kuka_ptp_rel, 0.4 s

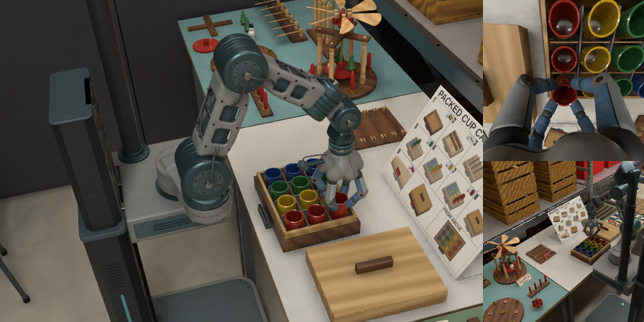R joints 78 -80 16 119 0 45 -45, 427 -153 103, 0 0 -100, 69 72 0, 40, tips 0 -28 158, 32 0 157, 0 31 158, -29 0 157. Torso joints 590. Base. Camera -5 -1197 1142, 14 77 -63, 97 -24 -7

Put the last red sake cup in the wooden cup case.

PTP_REL {A1 -0.36, A2 0.46, A3 2.94, A4 0.88, A5 -0.04, A6 -3.66, A7 -0.06}
GRIP(25.4)
SET_index({index_x -0.4, index_y 1.0, index_z -0.3})
SET_middle({middle_x 0.0, middle_y 0.0, middle_z -0.9})
